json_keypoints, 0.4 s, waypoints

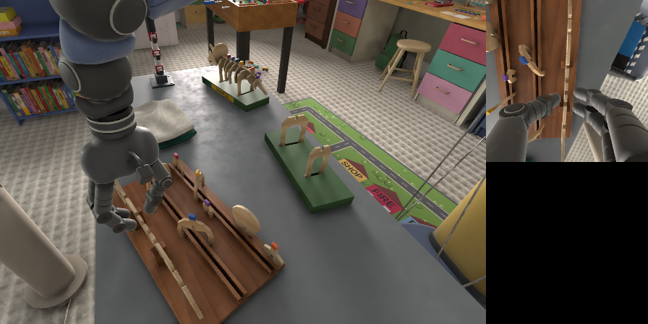R 1033 -8 105, 6 4 -100, 88 47 7, 22, tips 0 -23 177, 15 21 178, -15 21 178. Camera 913 324 500, -17 -72 -67, -98 21 2
{"arm": {"points": [1025.7, -12.2, 224.3, 1014.6, -17.6, 103.1, 1051.4, 2.0, 106.1], "thumb": [0.0, -22.9, 176.6], "index": [15.2, 21.5, 178.0], "middle": [-15.2, 21.4, 178.0]}}

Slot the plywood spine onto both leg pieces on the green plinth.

{"arm": {"points": [1024.3, -12.2, 215.2, 1013.9, -17.2, 94.1, 1049.4, 1.6, 96.9], "thumb": [0.0, -20.9, 176.6], "index": [15.2, 19.5, 178.0], "middle": [-15.2, 19.5, 178.0]}}
